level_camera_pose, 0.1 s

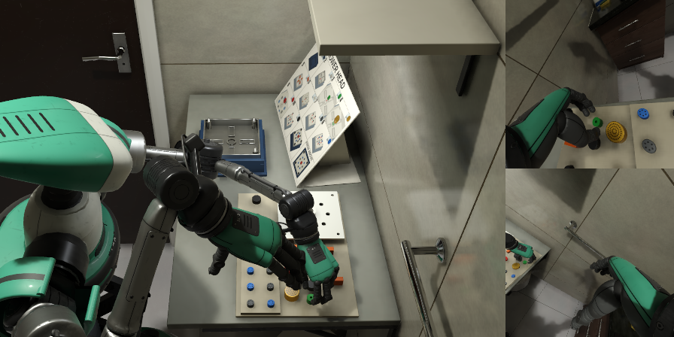R 8 669 491, 0 100 0, 100 0 1, 96, tips 15 -12 123, 21 106 124, 4 106 125, -13 107 122, -28 104 102. L 147 1108 745, 1 100 -2, -51 2 86, 30, tips 15 -24 124, 24 -69 125, 6 -69 125, -10 -40 66, -22 -39 60. Base. Camera 1154, 1 69 72, 100 -1 0
R502667373500600500600500501096t500500500i500500500m500500500r500500500l500500500 L537777436501600498449502586030t500500500i500500500m500500500r500500500l500500500 B500500500

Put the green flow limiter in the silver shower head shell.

L537779436500600499449501586030t500501500m500501500r500499500
